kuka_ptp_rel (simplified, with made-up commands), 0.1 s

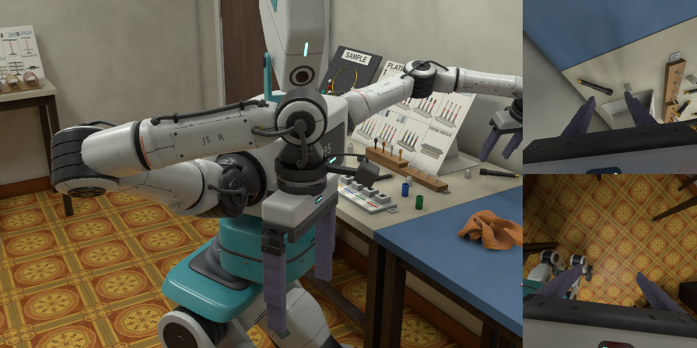R joints 13 118 11 112 126 -102 25, 306 -405 242, 0 0 -100, 0 -100 0, 128. L joints 118 68 -130 54 -98 99 -62, 357 717 79, -36 32 -88, -68 -73 1, 69. Torso joints 194. Base. Camera 629 -1027 718, -48 79 -39, 86 52 -2

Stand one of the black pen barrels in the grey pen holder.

R: PTP_REL {A1 0.09, A2 -0.04, A3 -0.04, A4 0.03, A5 -0.01, A6 -0.03, A7 0.01}
L: PTP_REL {A1 -3.83, A2 -2.48, A3 0.25, A4 -5.90, A5 1.87, A6 -1.01, A7 -1.19}
